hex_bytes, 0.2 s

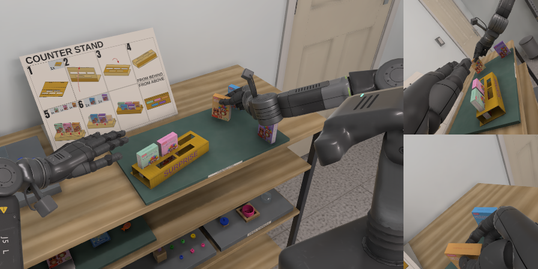R 73 589 958, -75 50 44, 50 -2 87, 4, tips 15 34 124, 16 62 125, 7 44 68, -10 40 60, -21 40 55. L -222 548 565, 30 87 38, -54 49 -68, 30, tips 55 -104 75, 27 -143 97, 4 -153 102, -17 -142 101, -39 -121 88. Base. Camera 697, 0 60 80, 100 0 0

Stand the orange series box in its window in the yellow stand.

8517367FF97C83C710FFF8008008008008008008018007EA80180B7F07FD80A7F3800800800800800800B0C800800800800800800800800800800800800800800800800800800
